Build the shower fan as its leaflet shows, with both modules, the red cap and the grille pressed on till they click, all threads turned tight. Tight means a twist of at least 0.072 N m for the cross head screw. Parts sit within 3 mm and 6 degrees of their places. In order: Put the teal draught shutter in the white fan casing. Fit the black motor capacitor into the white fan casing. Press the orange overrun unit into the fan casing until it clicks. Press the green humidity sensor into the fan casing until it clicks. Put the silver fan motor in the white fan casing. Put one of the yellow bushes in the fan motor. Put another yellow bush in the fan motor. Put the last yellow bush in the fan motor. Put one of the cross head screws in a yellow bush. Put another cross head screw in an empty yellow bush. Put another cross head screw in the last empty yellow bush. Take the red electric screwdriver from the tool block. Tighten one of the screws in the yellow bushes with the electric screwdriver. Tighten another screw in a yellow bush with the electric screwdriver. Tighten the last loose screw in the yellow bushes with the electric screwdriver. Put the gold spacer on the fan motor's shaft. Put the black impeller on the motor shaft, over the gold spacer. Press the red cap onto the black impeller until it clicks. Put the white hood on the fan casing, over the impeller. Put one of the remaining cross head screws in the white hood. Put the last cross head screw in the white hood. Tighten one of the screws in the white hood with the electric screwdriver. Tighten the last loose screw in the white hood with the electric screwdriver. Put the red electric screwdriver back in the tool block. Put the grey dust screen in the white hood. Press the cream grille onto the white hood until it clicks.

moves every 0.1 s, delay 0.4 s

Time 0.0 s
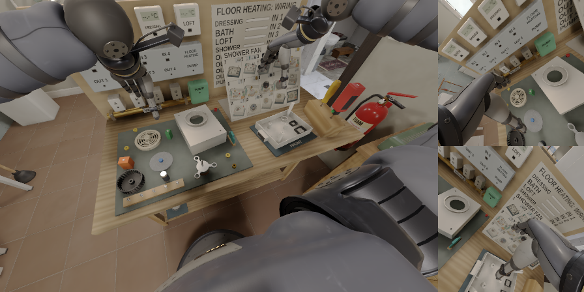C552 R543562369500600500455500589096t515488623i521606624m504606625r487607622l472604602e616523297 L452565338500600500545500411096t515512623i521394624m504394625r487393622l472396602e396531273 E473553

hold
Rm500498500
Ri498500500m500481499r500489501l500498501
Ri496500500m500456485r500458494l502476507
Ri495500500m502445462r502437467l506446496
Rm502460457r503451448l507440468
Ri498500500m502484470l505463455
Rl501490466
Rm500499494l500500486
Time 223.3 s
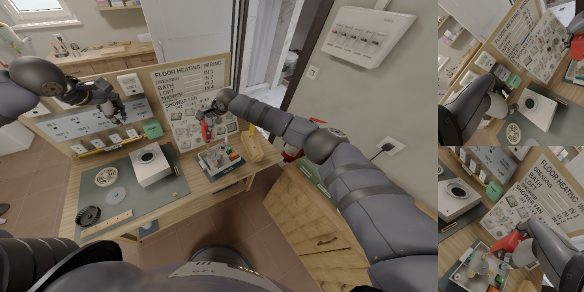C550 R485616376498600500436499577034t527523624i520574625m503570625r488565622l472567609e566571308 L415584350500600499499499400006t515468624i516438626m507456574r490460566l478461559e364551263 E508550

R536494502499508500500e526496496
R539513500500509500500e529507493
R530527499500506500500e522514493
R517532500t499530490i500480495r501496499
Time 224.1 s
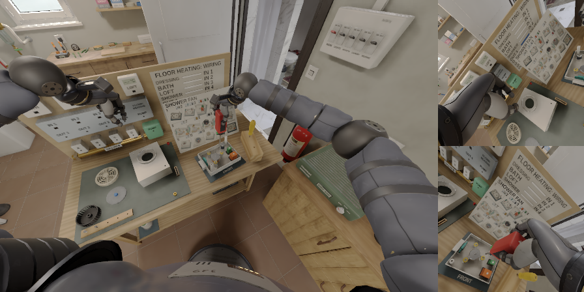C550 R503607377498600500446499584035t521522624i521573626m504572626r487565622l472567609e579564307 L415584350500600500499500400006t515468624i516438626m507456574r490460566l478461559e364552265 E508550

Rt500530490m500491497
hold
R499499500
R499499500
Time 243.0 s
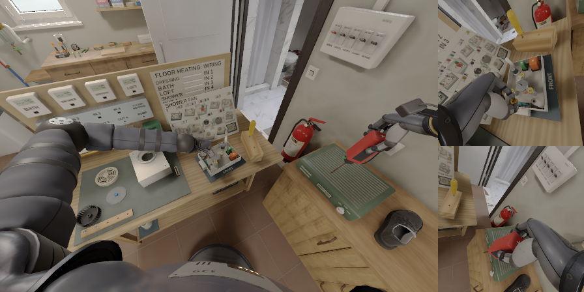C550 R613583321500600500528500596035t527522624i520573626m503571625r487563621l472567609e638552225 L485651362500600499454499411005t515469624i516442626m507456569r490459561l479460555e402568314 E508550

hold
hold
hold
hold
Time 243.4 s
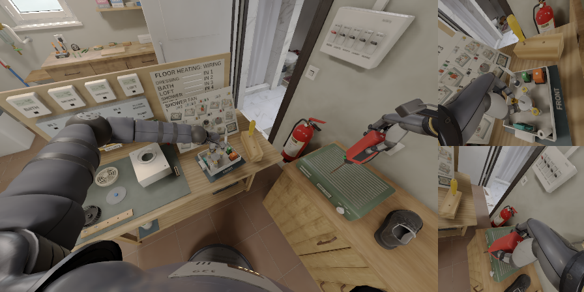C550 R613584321500600500528500596035t527522624i520573626m503571625r487563621l472567609e638552225 L494651372500600499454499411005t515469624i516442626m507456569r490459561l479460555e415569320 E508550

hold
hold
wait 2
L500501500
L501502500501500500500
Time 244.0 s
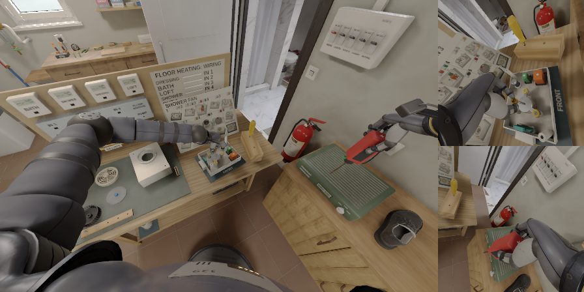C550 R613584321500600500528500596035t527522624i520573626m503571625r487563621l472567609e638552225 L495651372500600500454500411005t515469624i516442626m507456569r490459561l479460555e416569321 E508550

L502505500
L501508500
L500508500
L500508500
L500510500
L499513500
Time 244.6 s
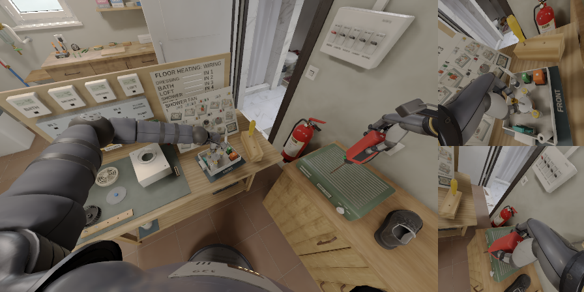C550 R613584321500600500528500596035t527522624i520573626m503571625r487563621l472567609e638552225 L495652372500600500454501411005t515469624i516442626m507456569r490459561l479460555e416570321 E508550

L499514499
L500514499t499494499l500500499
L500514500
L499513500
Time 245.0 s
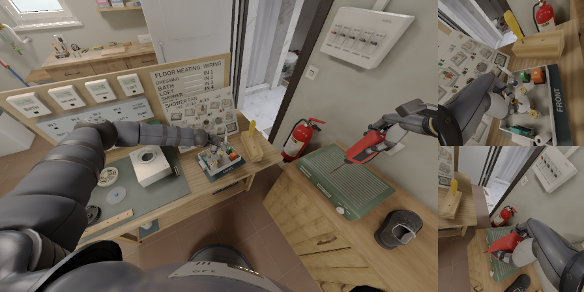C550 R613584321500600500528500596035t527522624i520573626m503571625r487563621l472567609e638552225 L495656372500600500454501411005t515469624i516442626m507456569r490459561l479460555e417573320 E508550

L499507499e503502501
L500502499
hold
hold
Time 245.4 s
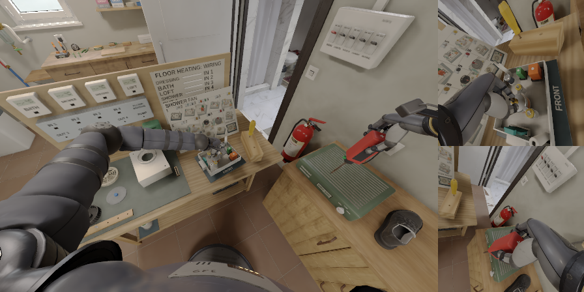C550 R613584321500600500528500596035t527522624i520573626m503571625r487563621l472567609e638552225 L495663372500600500454500411005t515469625i516442626m507456569r490459561l478460555e419577320 E508550

Lt501496499i500504499
Lt500499500i500501500
Lt500501500i500499500
Lt500502500i500498500
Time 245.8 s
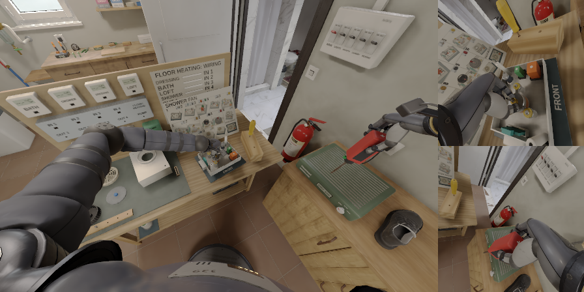C550 R613583321500600500528500596035t527522624i520573626m503571625r487563621l472567609e638552225 L495664372500600501454501411005t514468625i516442626m507456569r490459561l478460555e419577320 E508550

Lt500503500i500497500
Lt500504500i500496500
Lt500504500i499492500m500500502r500500502l500500502
Lt501501500i499492499r500501503l501501503
Li499493499r500501504
Li500497500m499500502r500500502l501501503
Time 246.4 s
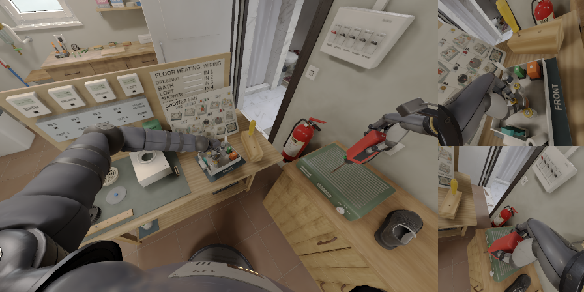C550 R613583321500600500528500596035t527522624i520573626m503571625r487563621l472567609e638552225 L495664372500600501454501411008t514471625i516440626m507456569r490459561l478460555e419577320 E508550

L499498500i500501500m499500502r500500502l500500502
L498489499i500503500m500500502
L495480498t501505500i500497500m500500502
L486477493500498500500t501514500i500488500m500500502
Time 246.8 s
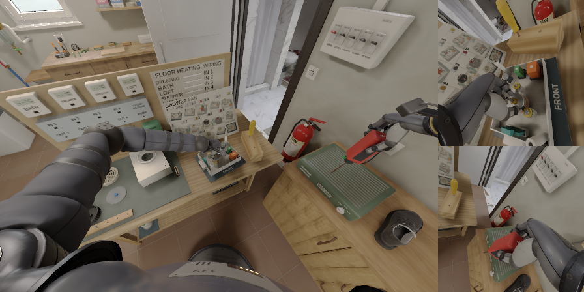C550 R613583321500600500528500596035t527522624i520573626m503571625r487563621l472567609e638552225 L495664372500600501454501411015t514474625i515432625m507456571r490460564l479461557e419577320 E508550

L476481487500494500500t500521500i500480500
L471488484500489500500t500525500i500476500
L468496482500485500500t500524499i500477499e476499488
L462501479499483500500i500485499
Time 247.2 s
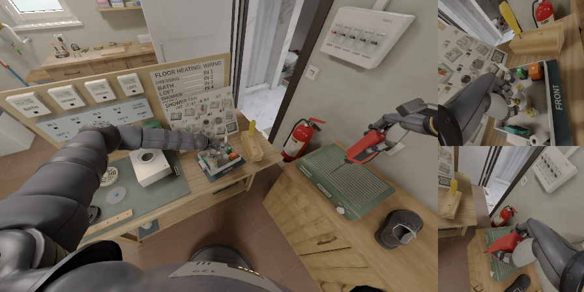C550 R613583321500600500528500596035t527522624i520573626m503571625r487563621l472567609e638552225 L494660372500600501454501411015t515474625i515432625m506456573r490460566l478461559e417574320 E508550

L456501476499482500500
L453501474500482500500
L453500474500482500500
L453500474499483501500e473496477
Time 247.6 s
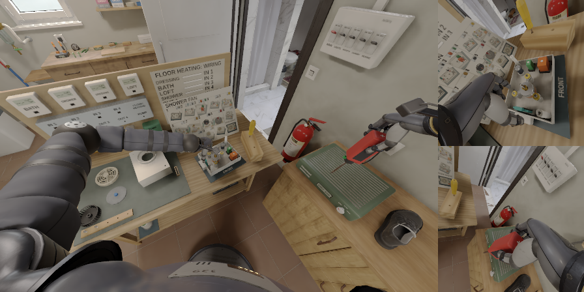C550 R613583321500600500528500596035t527522624i520573626m503571625r487563621l472567609e638552225 L483655365500600501468501405058t515503625i515403625m506456574r490460566l478461559e406572315 E508550

L454500474499483501500e473495475
L454501474500482500500e474495473
L454501475500482500500e475494472
L457500476500483500500e480493475
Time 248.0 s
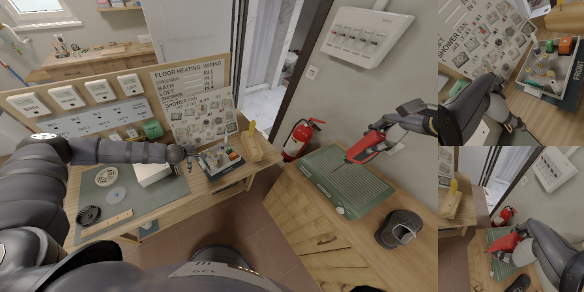C550 R613583321500600500528500596035t527522624i520573626m503571625r487563621l472567609e638552225 L463655355501600501495501400068t515510624i515397624m506456574r490460566l478461559e391573305 E508550

L461500479499483500500e483494477
L464501480499483501500e485495479
L465501481500485501500e487495479
L461500479500487500500e484491472
